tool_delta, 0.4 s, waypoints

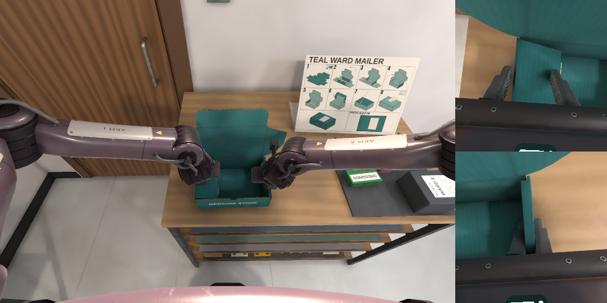R 129 659 390, -2 88 48, 100 0 4, 9. L -80 609 381, -2 86 51, 100 0 4, 56. Base. Head 0 53. Camera 687, 0 80 60, 100 0 0

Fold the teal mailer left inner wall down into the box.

R500500504500505500491 L489492519500500500479 B500500500 E499499
